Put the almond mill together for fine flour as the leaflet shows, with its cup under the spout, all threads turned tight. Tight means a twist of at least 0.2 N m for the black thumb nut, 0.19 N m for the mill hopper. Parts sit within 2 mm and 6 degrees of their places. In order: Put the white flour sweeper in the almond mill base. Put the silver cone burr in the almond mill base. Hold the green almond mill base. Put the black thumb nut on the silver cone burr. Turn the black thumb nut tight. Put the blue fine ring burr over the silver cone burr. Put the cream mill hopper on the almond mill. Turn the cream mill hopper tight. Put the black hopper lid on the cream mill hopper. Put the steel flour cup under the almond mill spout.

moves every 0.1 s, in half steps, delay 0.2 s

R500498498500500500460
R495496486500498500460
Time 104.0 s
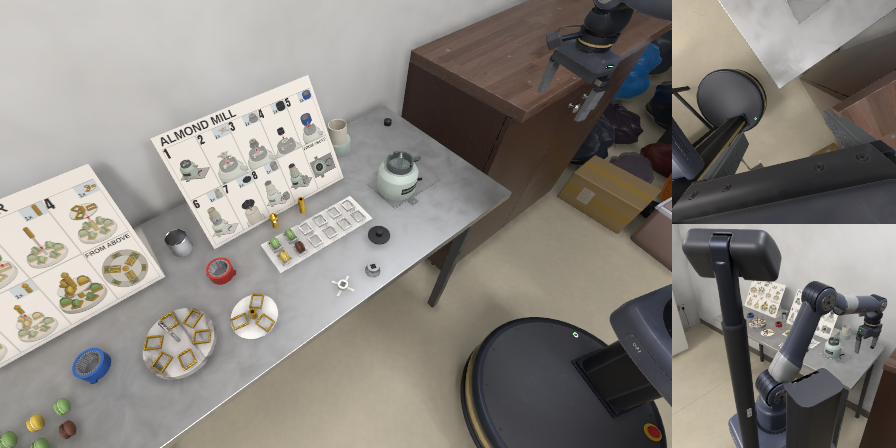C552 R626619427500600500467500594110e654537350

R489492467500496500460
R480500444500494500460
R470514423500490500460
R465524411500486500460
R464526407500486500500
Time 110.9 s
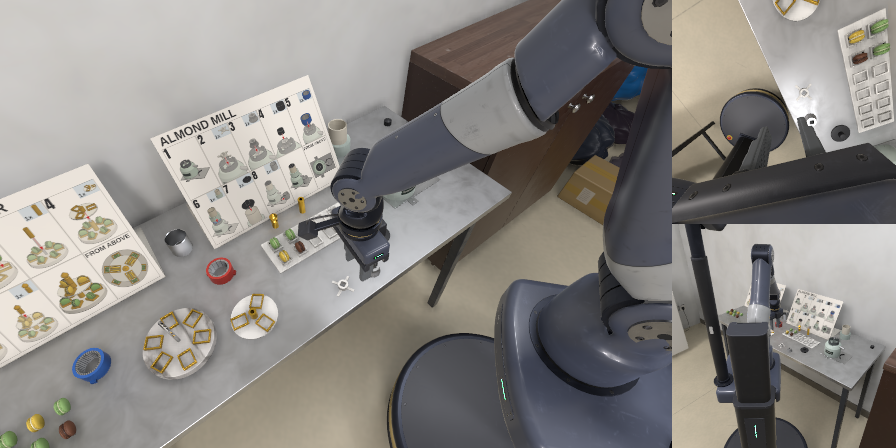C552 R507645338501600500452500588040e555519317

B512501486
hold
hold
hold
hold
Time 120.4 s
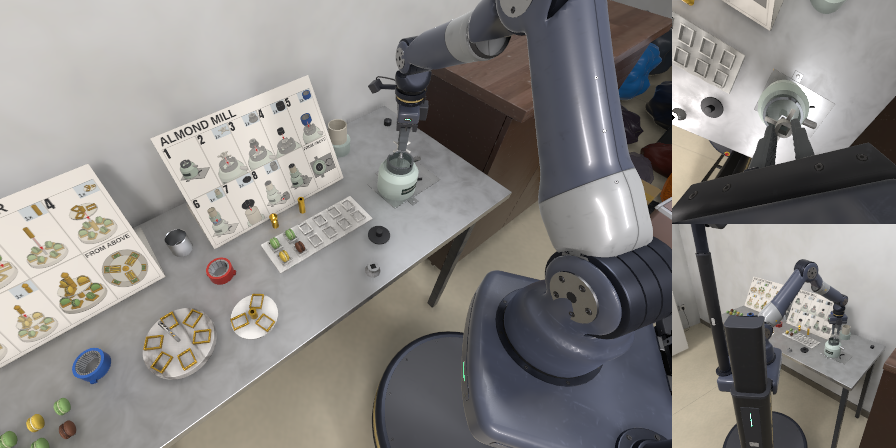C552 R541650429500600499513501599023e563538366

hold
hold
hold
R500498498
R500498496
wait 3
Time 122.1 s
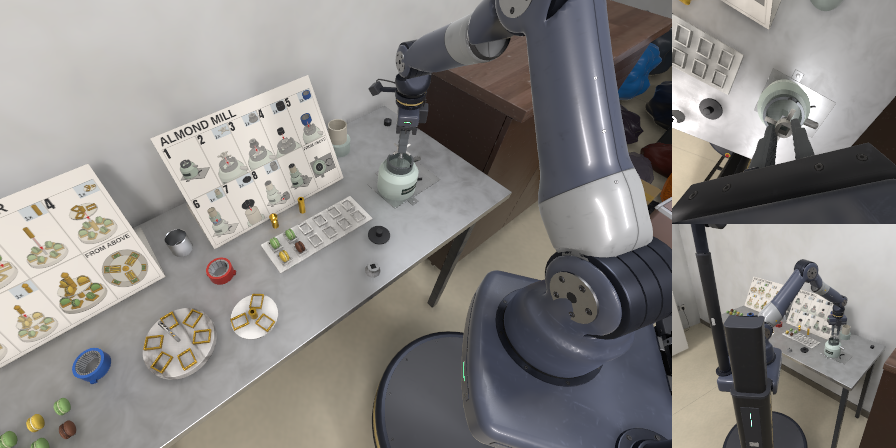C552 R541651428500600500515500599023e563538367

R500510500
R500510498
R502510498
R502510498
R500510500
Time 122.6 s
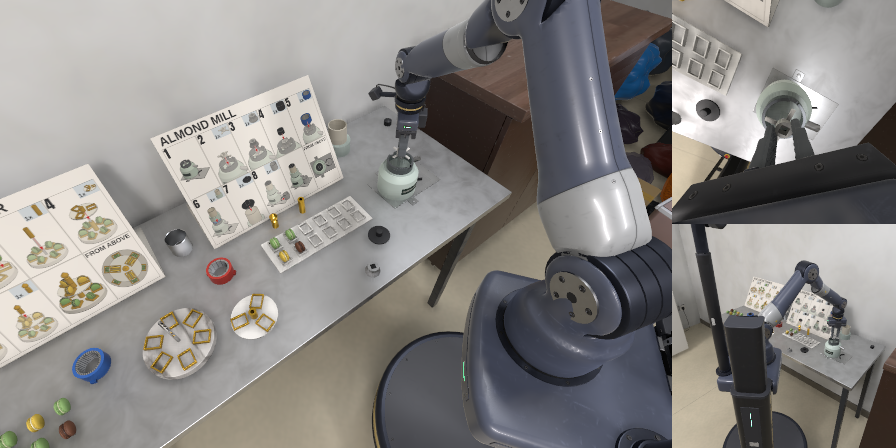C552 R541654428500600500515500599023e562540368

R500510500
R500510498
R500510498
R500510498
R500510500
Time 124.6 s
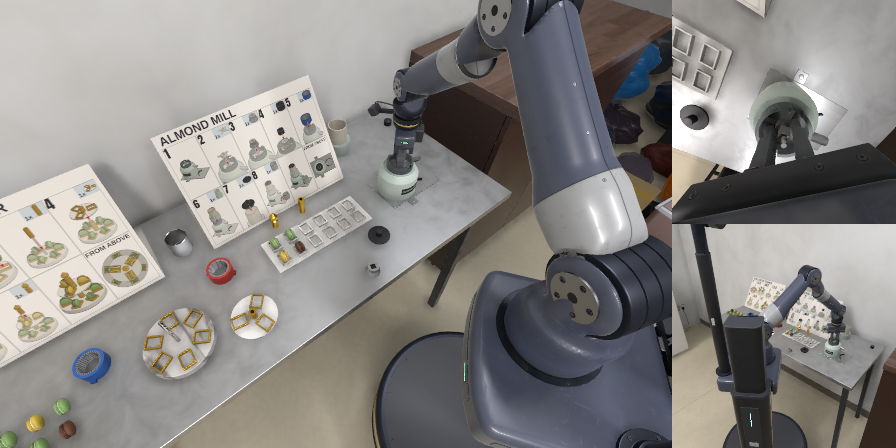C552 R541665428500600500515500599023e561546372

hold
hold
R500498498500500500512
R500496498
hold
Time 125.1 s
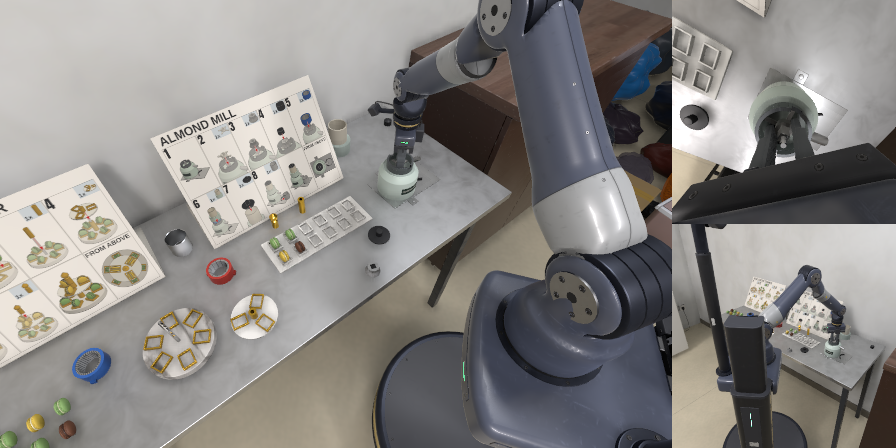C552 R541665428500600500515500599023e561546372

R502492498
R502476498
R500458496
R497440488500496500500
R493430473500490500500
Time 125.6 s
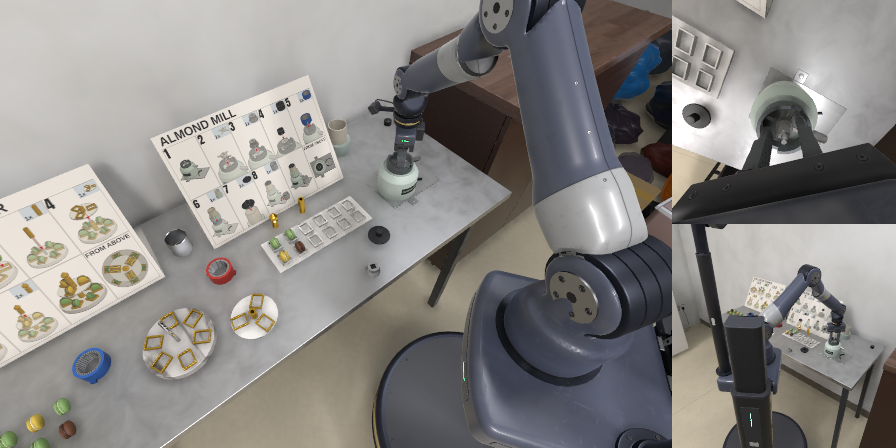C552 R541662428500600500515500599035e561544371

R486442447500486500500
R478462422500484500500
R472486406500482500500
R474506402500482500500
R474518402498482500500
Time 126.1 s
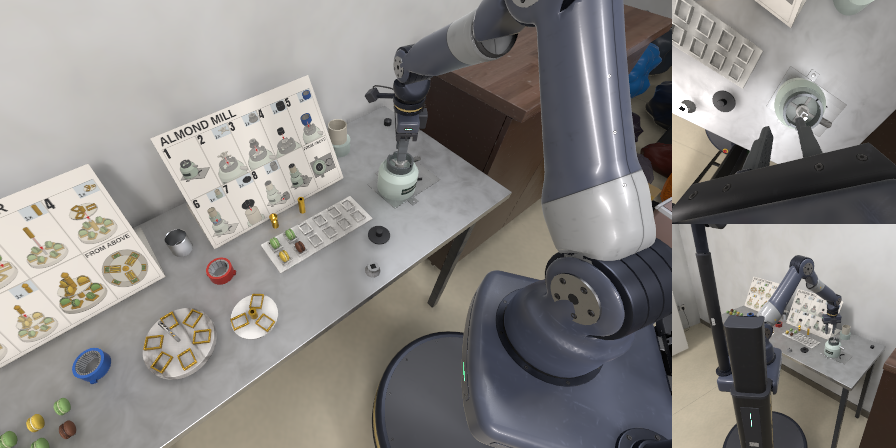C552 R538648417500600500505500600035e562532359

R472524402498482500500
R472530404500482500500
R474534404500482500500
R474536406498482500500
R475540410498482500500
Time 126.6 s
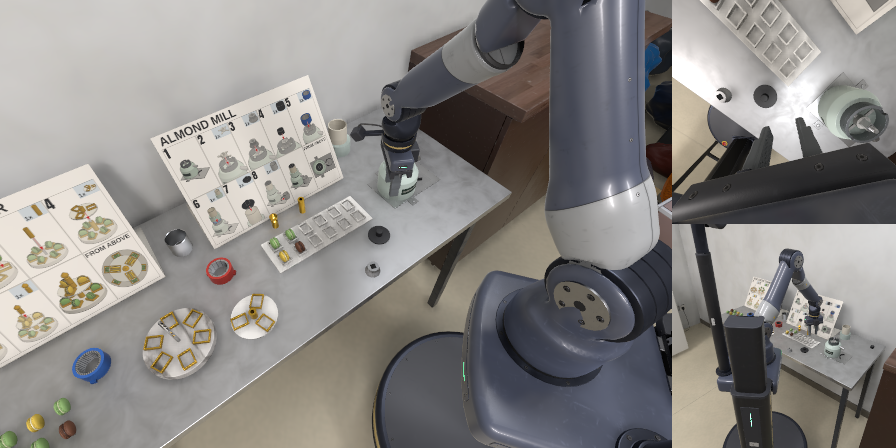C552 R530653391500600500488500599035e557526348

R475546410500482500500
R475548416500484502500
R480554424498484502500
R483560435498484500500
R490556461500488500500
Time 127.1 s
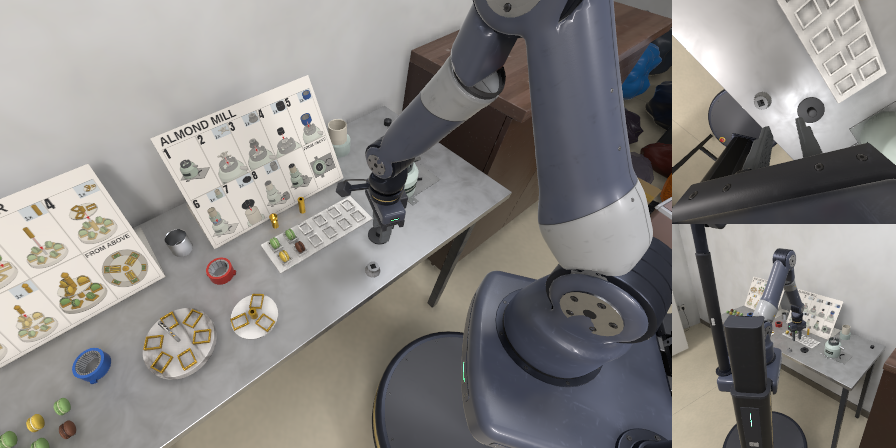C552 R523664367500600500472500596035e546528343

R496546482
R500524496
hold
hold
hold
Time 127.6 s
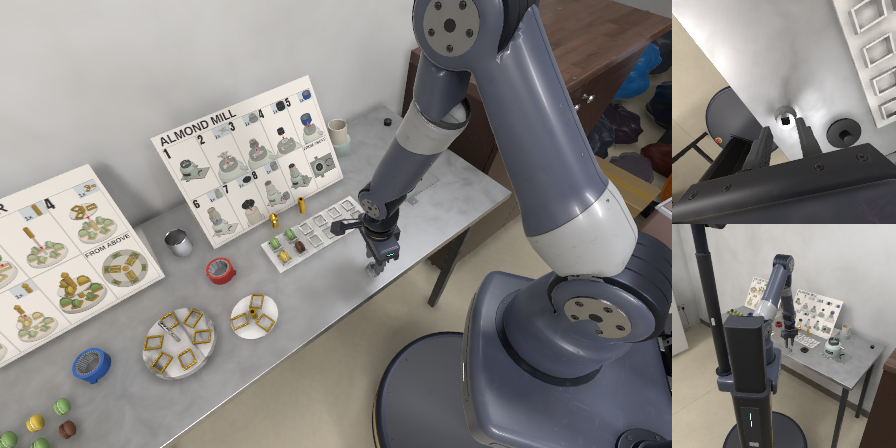C552 R521677357500600500464500593035e535536345

hold
R502500502
hold
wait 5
R498520500500500500518
R496540500
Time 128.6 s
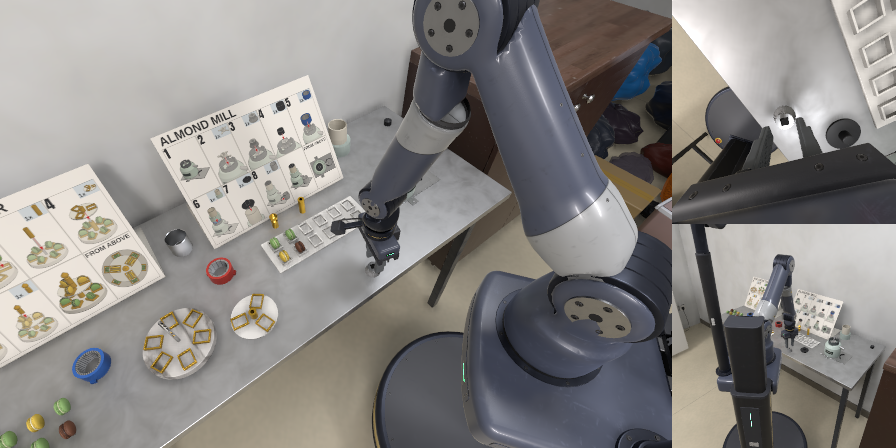C552 R521677358500600500464500593035e535536345

R498544500
R500532500
R502518500
hold
hold
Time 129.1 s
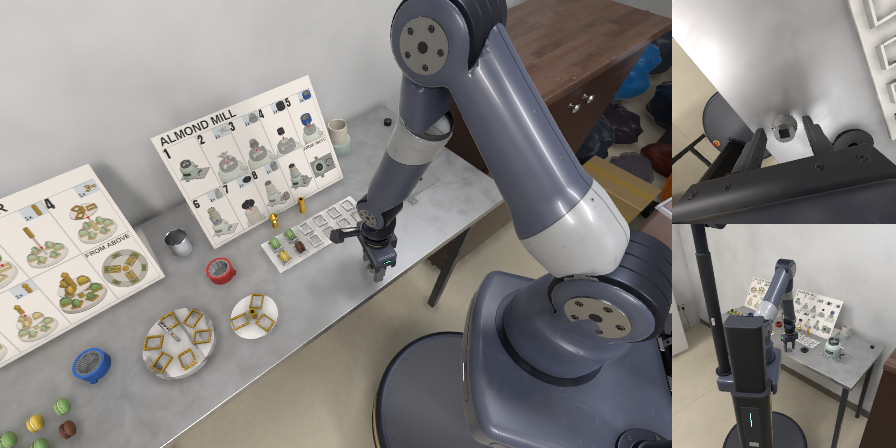C552 R520686358500600500464500593053e530543349

hold
R500500500
R500502500
R502504500
R502504500
R500504500
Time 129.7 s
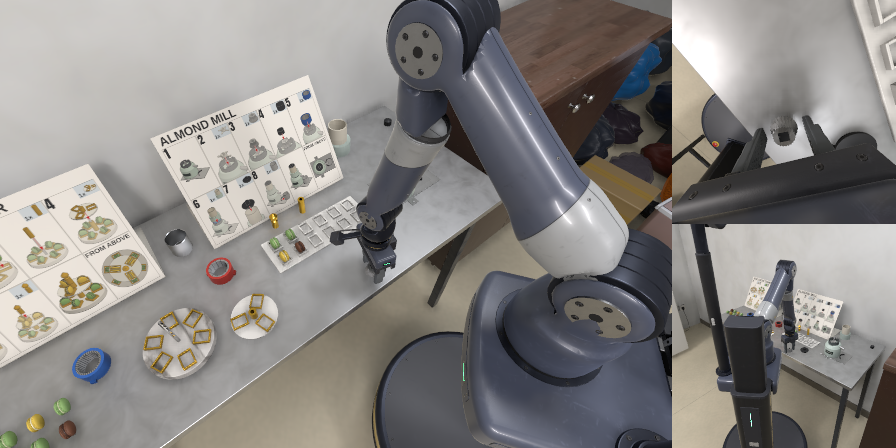C552 R520687358500600500464500593053e530544349

R500500500
hold
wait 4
R502500498500500500478
hold
hold
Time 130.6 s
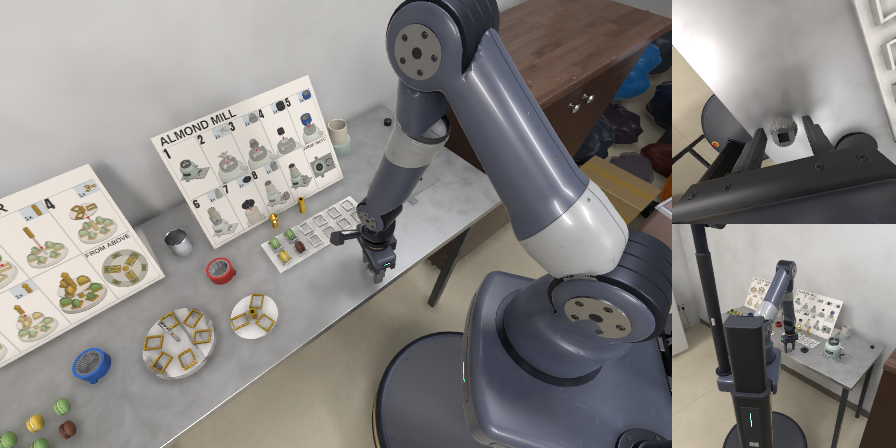C552 R520687358500600500464500593052e530545350

R500500500
hold
R500500500500498500493
R502500500500498500504
hold
hold
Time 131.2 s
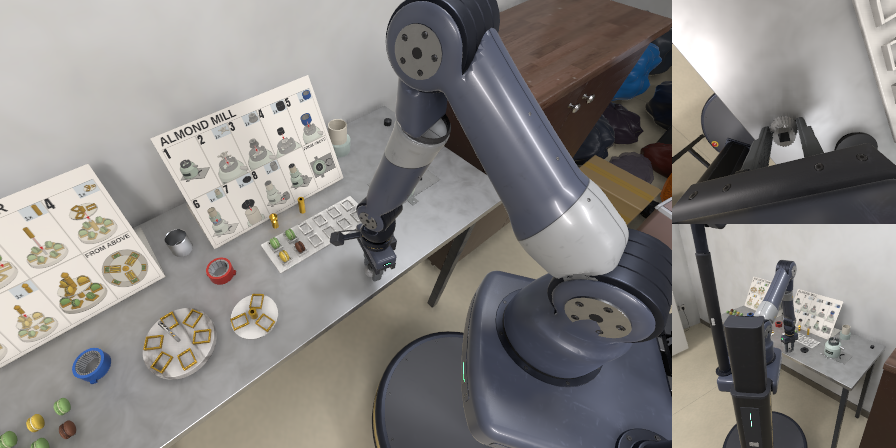C552 R520687358500600500463500593037e530545349

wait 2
R503472506498508500500
R506446517498516500500
R512436537500526500500
R518440556500532500500
R521444568500536500500
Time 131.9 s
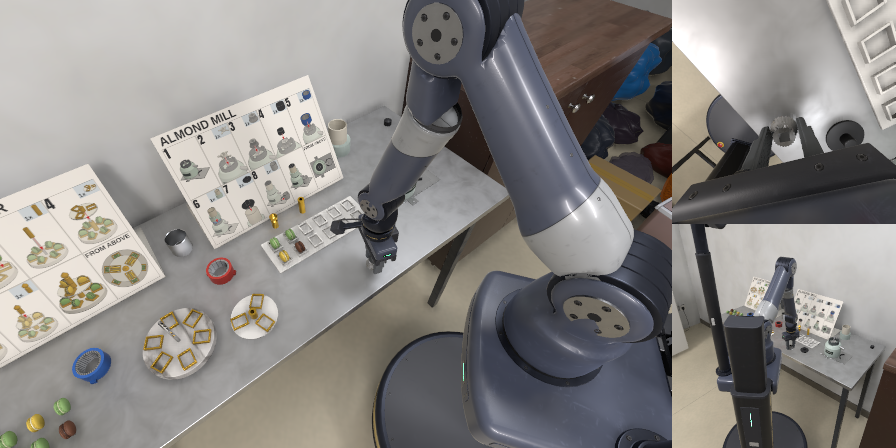C552 R521680361500600499471501596037e534540348

R524450572502536500500
R524454574502536500500
R524456574500536500500
R522460574500536500500
R522460576500536500500
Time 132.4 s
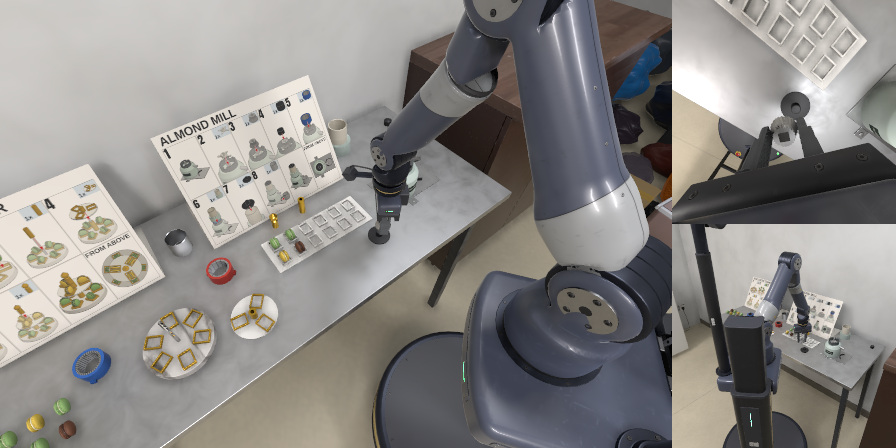C552 R527666380500600500505500600037e548531350

R524462578500536498500
R524464578502536498500
R524466578502536500500
R524466578500536500500
R524470580500536500500
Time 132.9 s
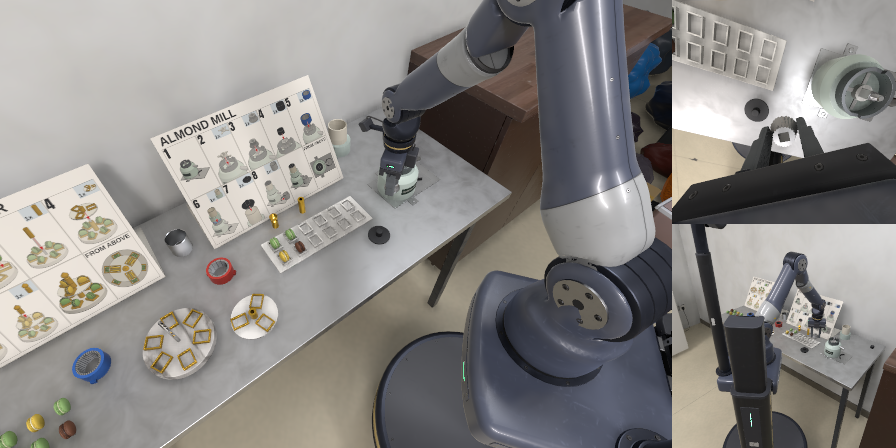C552 R533656401500600500538500592037e557530354

R524474580502536500500
R524480578502534500500
R524492572500532500500
R515512551500524500500
R509528529502516500500
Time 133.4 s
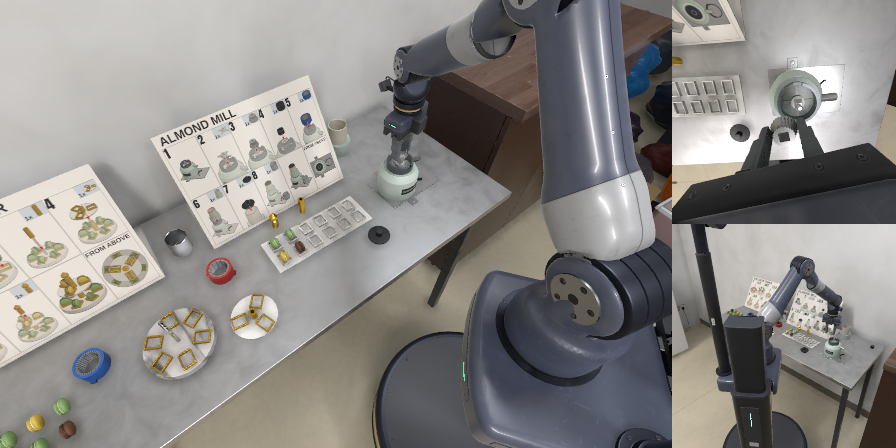C552 R539649423500600500567501575037e562534362

R503522512502508500500
hold
R500498498
hold
hold
hold
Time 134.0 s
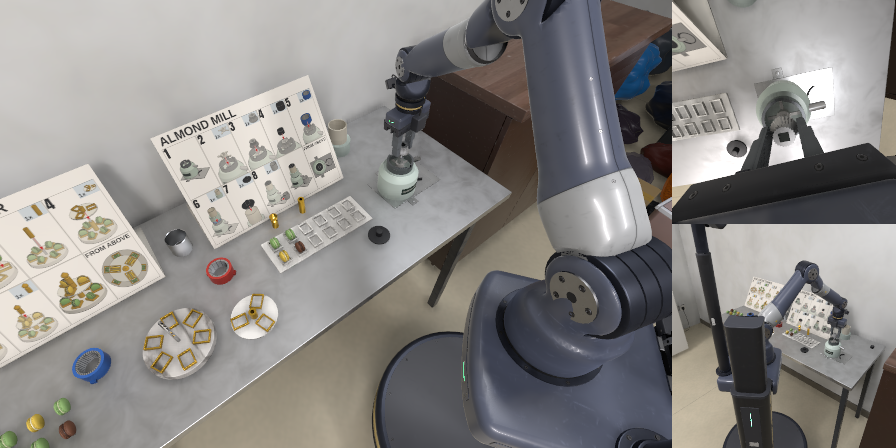C552 R541653429500600500574500567037e562540368

hold
R500498496
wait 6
R502500500
R502504500500502500500
R502506498
R500508498
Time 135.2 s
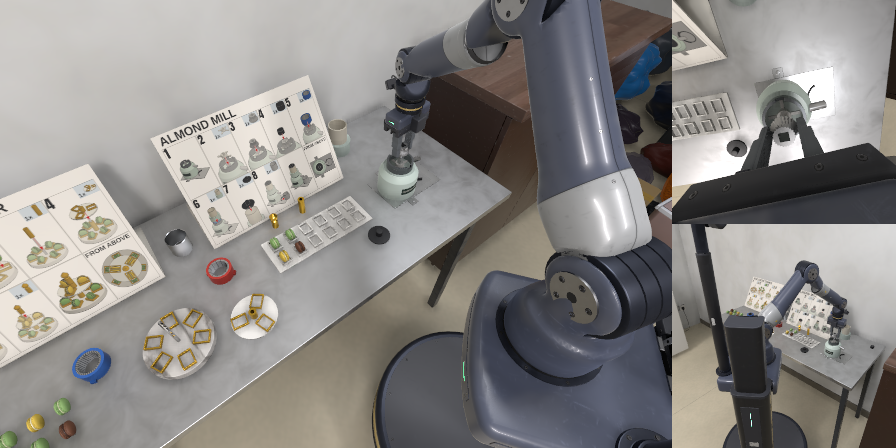C552 R541654428500600500574500567037e562540368

R500510498
R500510498
R502510498
R502510498
R500510500
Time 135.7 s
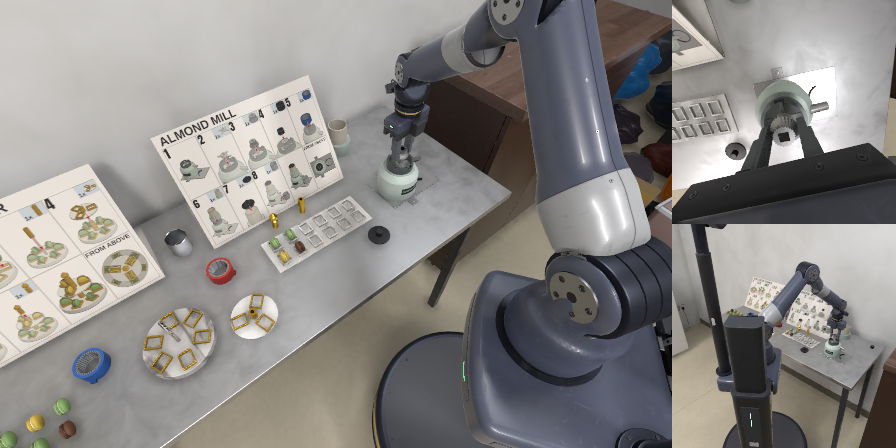C552 R541657428500600500575500567037e562541369

R500510500
R500508498
R500508498
R500510498
R502510498
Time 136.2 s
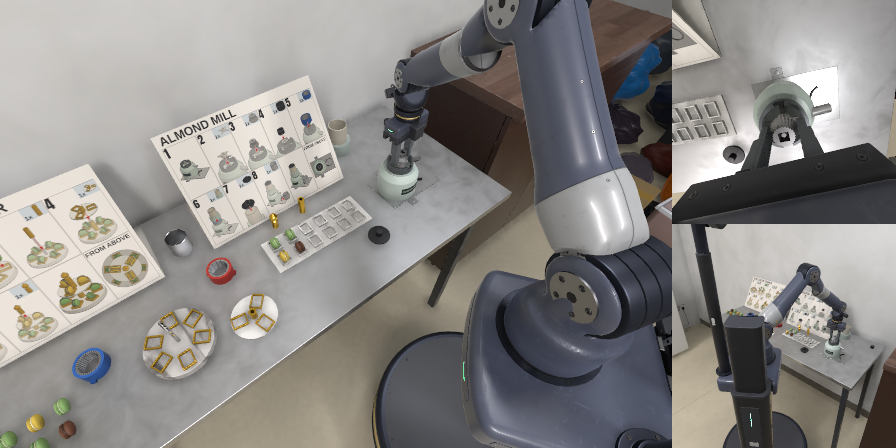C552 R541660428500600500575500567037e562543370

R502510498
R500510500
R500508500
R500508498
R500498498
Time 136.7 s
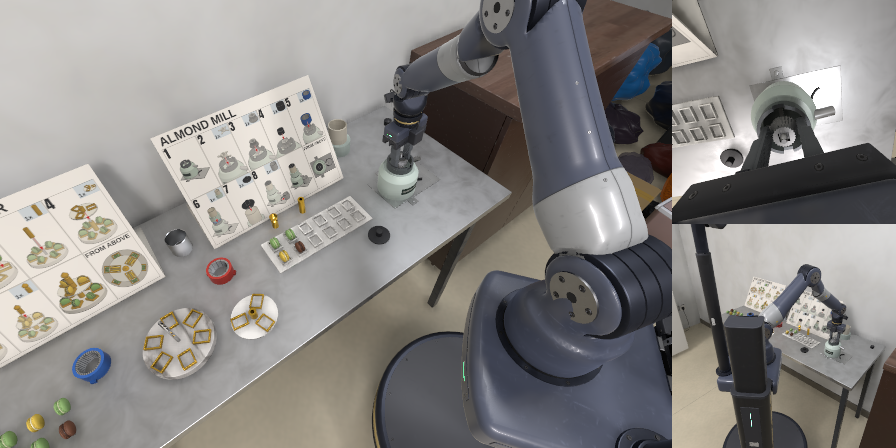C552 R541663428500600500575500567037e561545371

hold
hold
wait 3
R502498498500500500510
R502496498500500500503
hold
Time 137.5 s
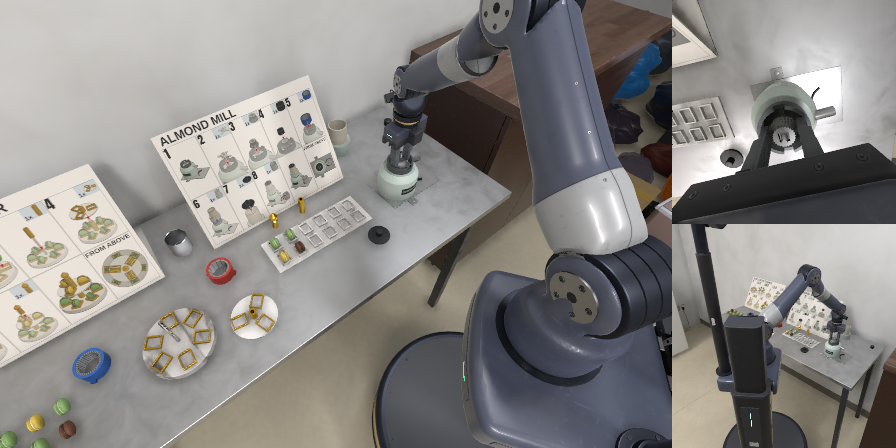C552 R541663428500600500575500567037e561545371

R502490498
R502474498
R504456500
R515444505
R531446511
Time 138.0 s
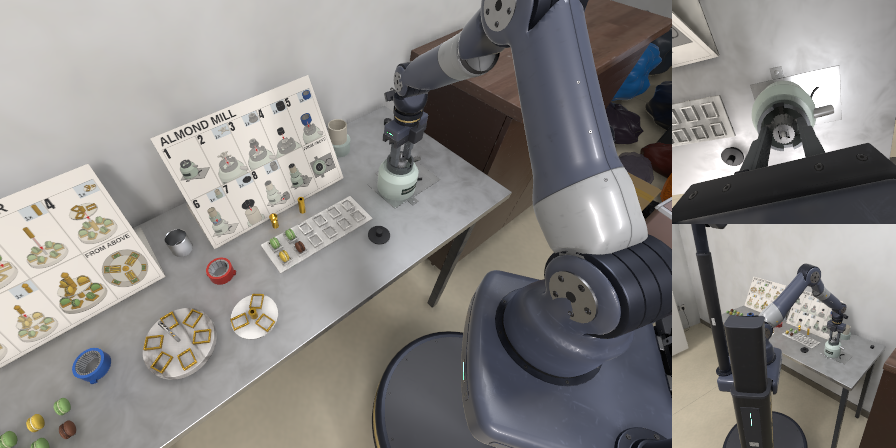C552 R541660428500600499575501567039e561544371

R554460520
R578474530500502500500
R588488535
R592492537500502500500
R590496535
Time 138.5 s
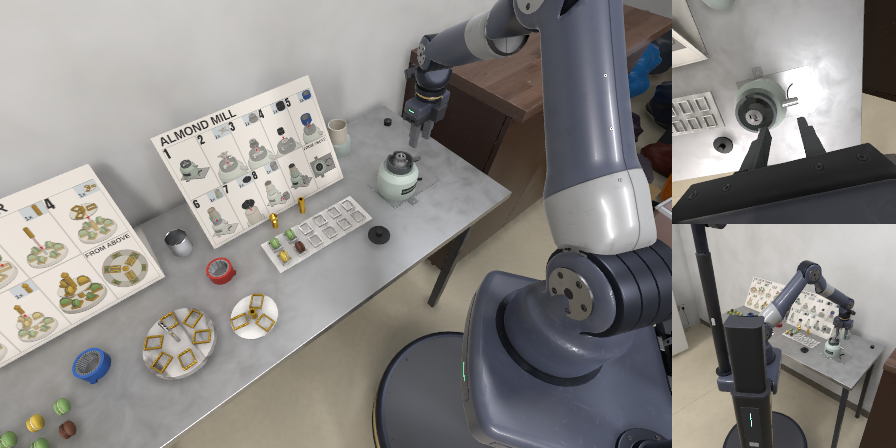C552 R555649434499600500575500566040e569538369

R592498537500502498500
R592498537
R592500537500502500500
R592502537
R590504535
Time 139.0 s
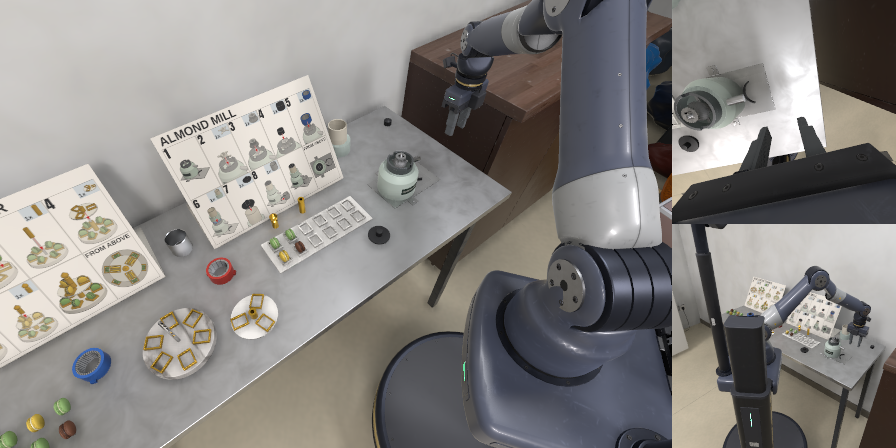C552 R580649444500600499576501565040e581542374

R578502530502502498500
R565500525
R538500514
hold
hold
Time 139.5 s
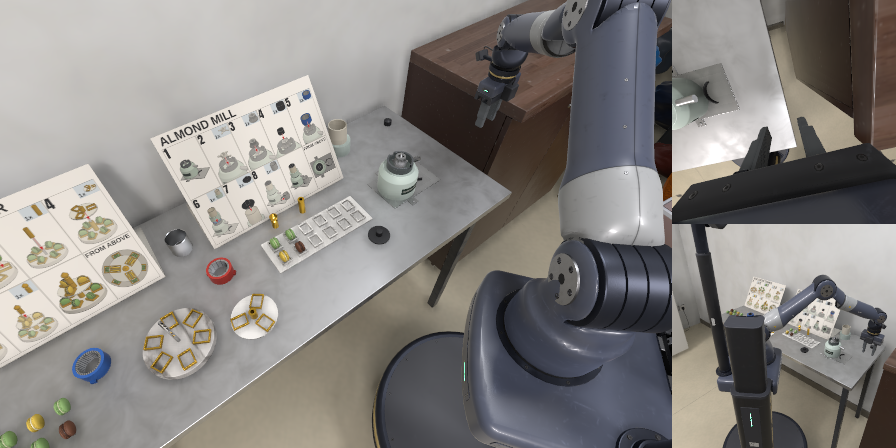C552 R601650453500600500577500564040e593550379

R498498498
hold
B506498500
B516495500
B527491500
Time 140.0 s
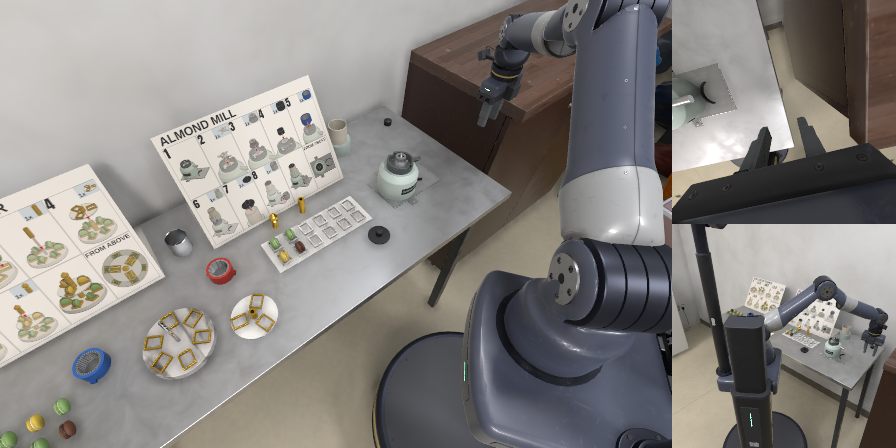C552 R601650453500600500577500564040e593550379

B536487500
B544484500
B552481500
B557480500
B561479500
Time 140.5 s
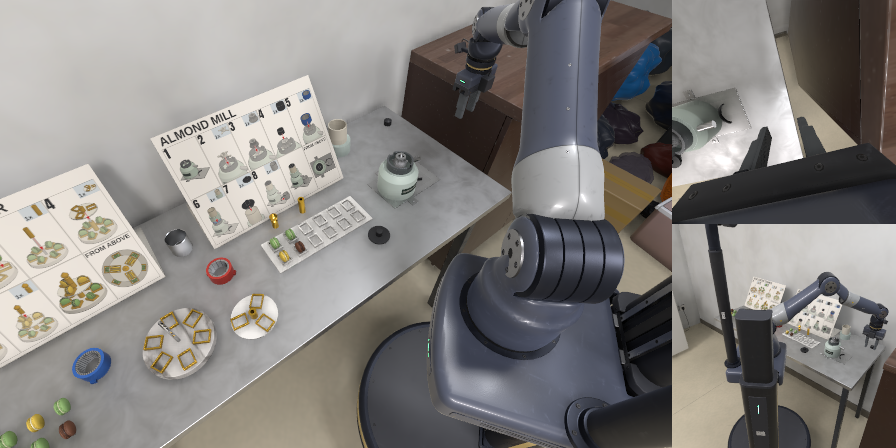C552 R586650465500600500577500564040e580550389

B561479500
B560479500
B558480500
B553481500
B545484500
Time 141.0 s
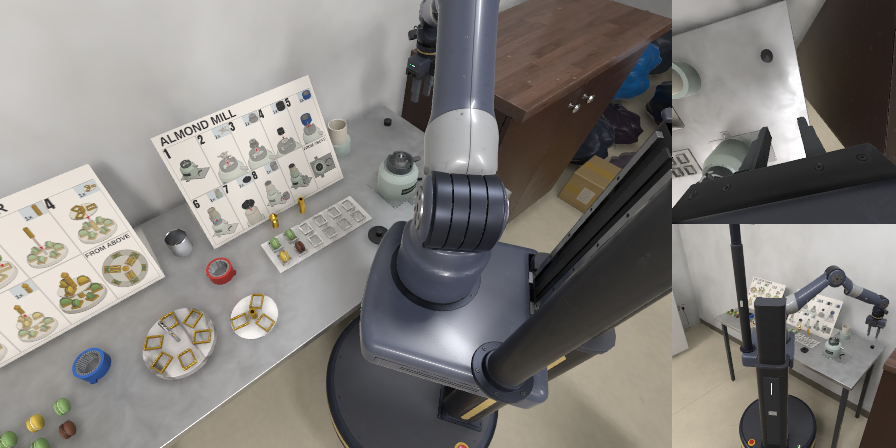C552 R557650485500600500577500564040e552550409

B536487500
B526491499
B516495500
hold
hold
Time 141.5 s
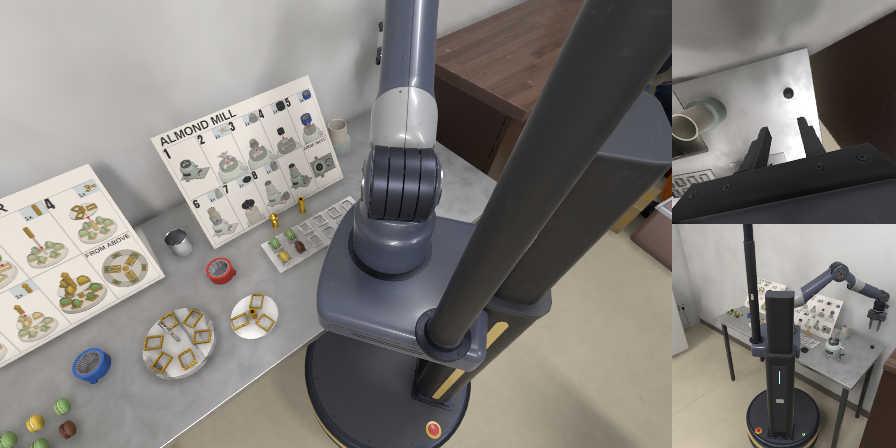C552 R540650498500600500577500564040e533550423

hold
hold
hold
hold
R500522504
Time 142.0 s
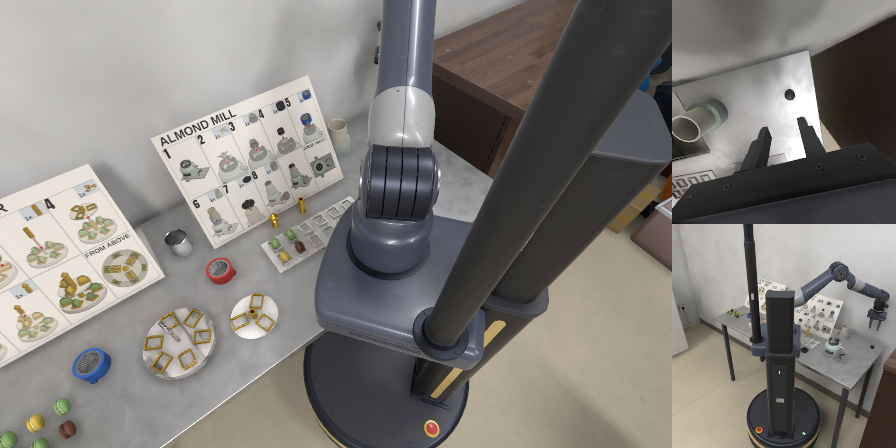C552 R539650498500600500577500564040e531550424

R503548510
R506570516
R506578517
R504580516
R503574514
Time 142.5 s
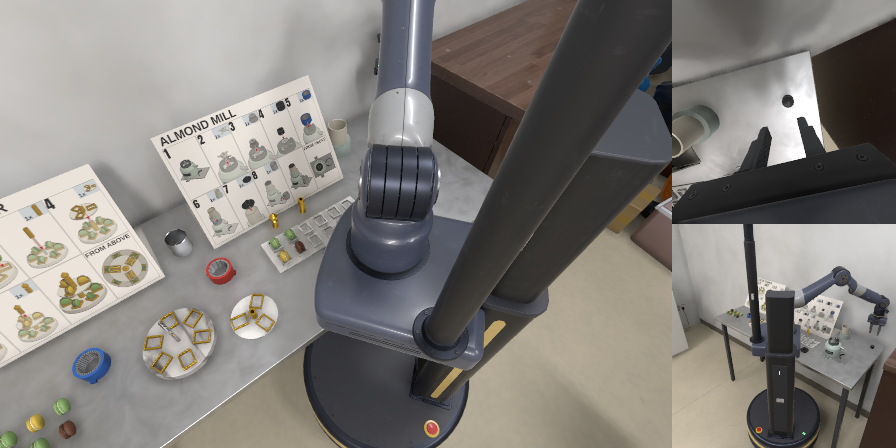C552 R540661501500600500577500564040e532557428

R503560508
R500542502
R500520498
hold
hold
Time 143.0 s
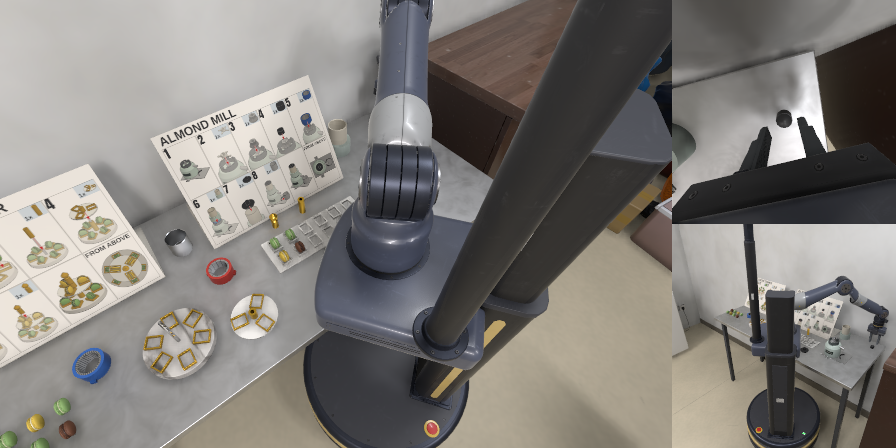C552 R541678504500600500577500564040e533571434

hold
R498518498
R498536498
R500538498
R500528500
R500514500
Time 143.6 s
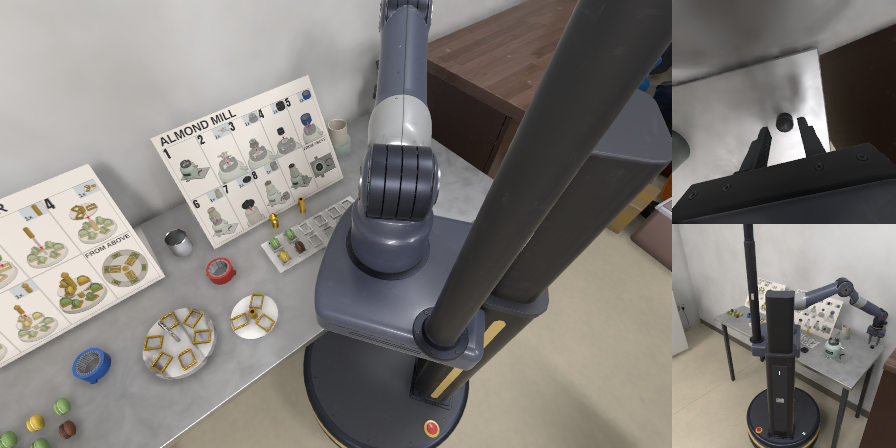C552 R541682504500600500577500564040e533574435

hold
hold
R500498498500500500477
hold
hold
hold
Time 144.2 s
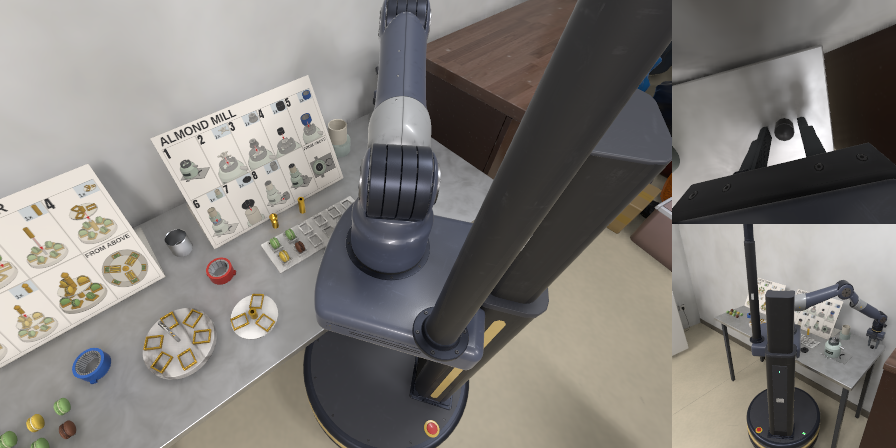C552 R541686504500600500577500564039e533577436

hold
hold
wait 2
R499470492500498500500
R500442480500494500500
R501430454500490500500
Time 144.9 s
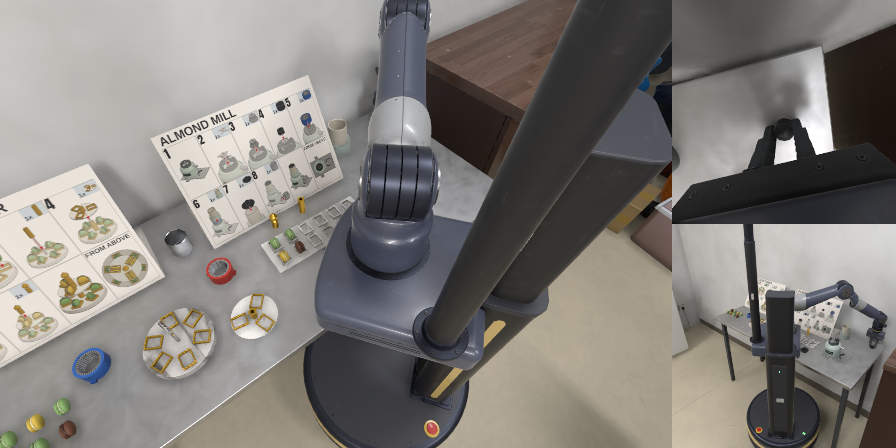C552 R541685503500600500577500564025e533577436

R501434430500486500500
R499434416500484500500
R501440409498484500500
R502444405498484500500
R502448403498484500500
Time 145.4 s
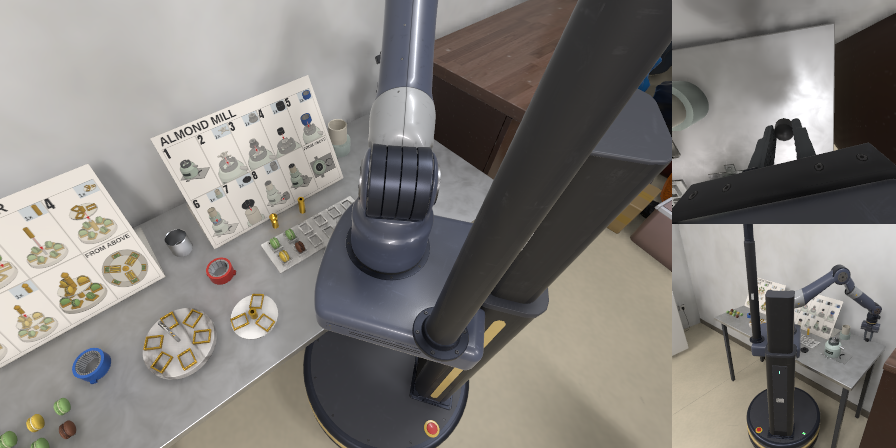C552 R541668488500600501569499572025e533554426

R500450401500484500500
R500452401500486500500
R500454401498486500500
R500458401498484500500
R502462399498484500500
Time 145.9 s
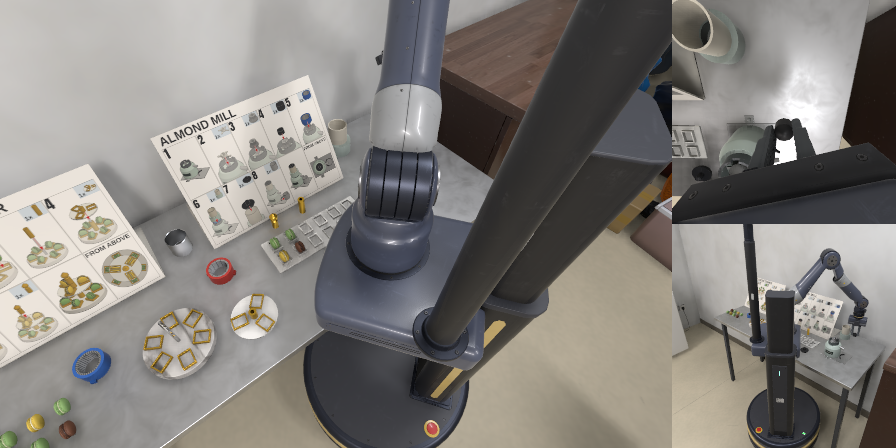C552 R541654461500600501558499582025e533532409

R502468401498486500500
R500478405498486500500
R500492420500488500500
R500512446500492500500
R499528472498494500500
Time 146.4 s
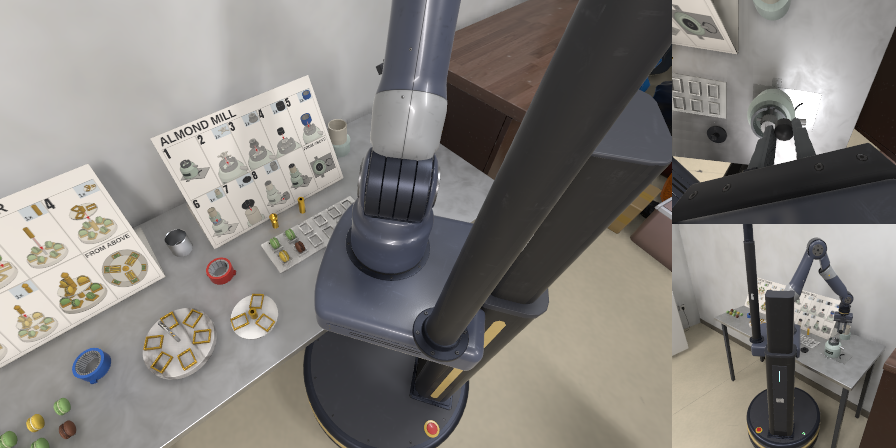C552 R542646435500600500546500589025e532519389

R499522490
hold
hold
hold
hold
hold
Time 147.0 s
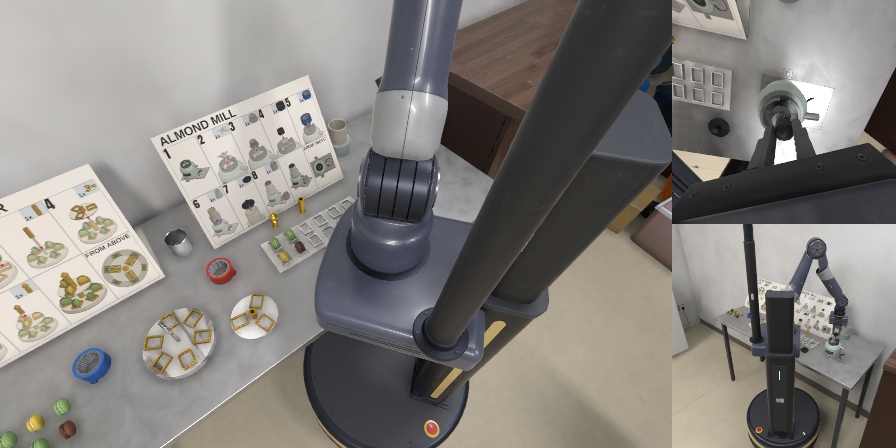C552 R542650430500600500543500590025e532518388

R500500502
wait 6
R498500496
R495500492
R495500490
R495502490
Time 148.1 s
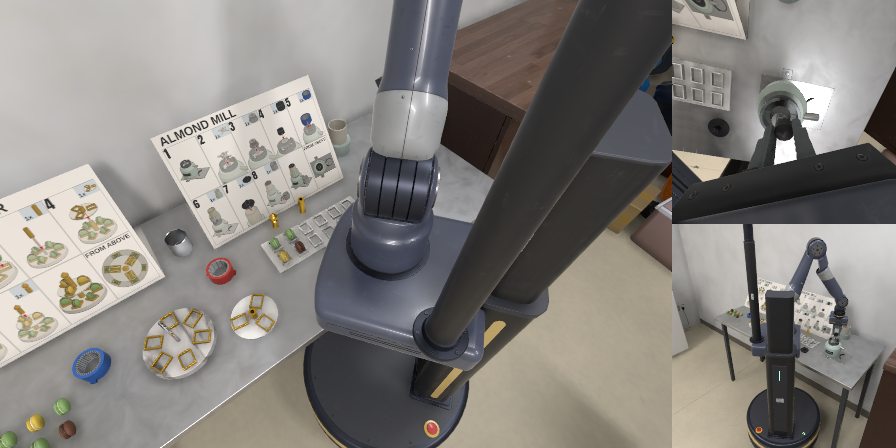C552 R541650430500600500543500590025e532518389

R495506494
R498510498
R500510500
R500510500
R500510500
